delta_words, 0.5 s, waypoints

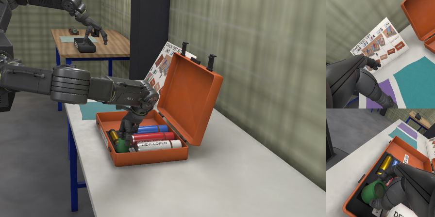R -105 541 1228, -13 97 -22, -32 16 93, 35, tips 12 13 104, 20 61 105, 5 61 105, -9 35 47, -18 35 43. L -292 302 1761, 0 100 0, -90 0 -44, 81, tips 13 11 103, 20 -89 104, 5 -90 105, -8 -33 56, -18 -32 50. Base. Camera 607, 2 32 95, 100 -5 0

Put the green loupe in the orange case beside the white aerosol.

R left 5 down 15 near 10 tipaway 13 tipright 7 close 14t503520496i499491498m500493498r501499501l500500500 L away 1t500500500i500500500m500500500r500500500l500500500 B500501500
